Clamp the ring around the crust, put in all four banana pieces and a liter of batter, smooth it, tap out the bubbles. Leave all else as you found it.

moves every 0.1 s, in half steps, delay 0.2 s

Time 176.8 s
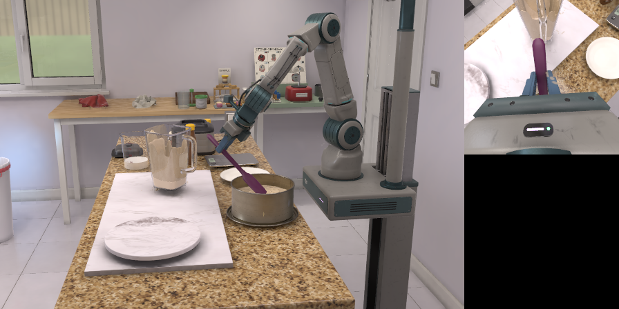C516 R489619675448579533554500584020e573521702

R512520489
R522538479
R520530462500506500500
R511512458500516500500
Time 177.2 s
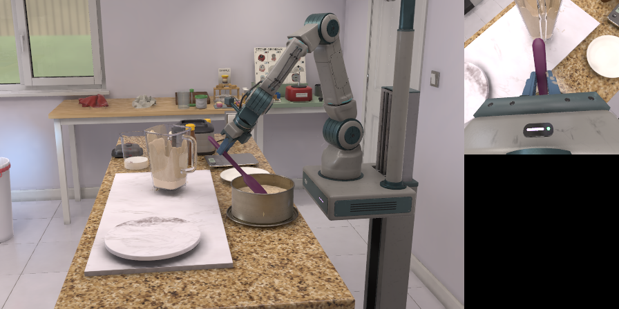C516 R492624672448579533554500584020e572522701

R491502487500532500500
R477500524500548500500
R497500552498564501500
R527498570500568500500
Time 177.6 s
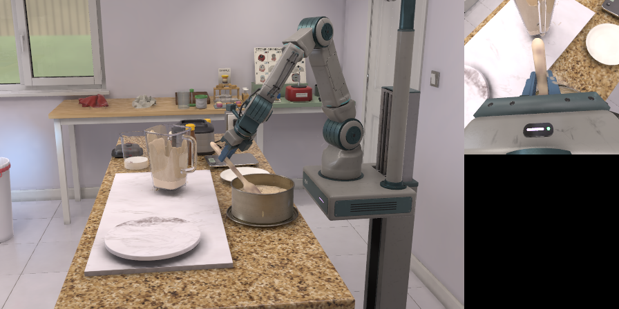C516 R490624670457579544571500571020e564525695

R551496572500568500500
R563498566500568500500
R569500556502570499500
R575500545502570499500
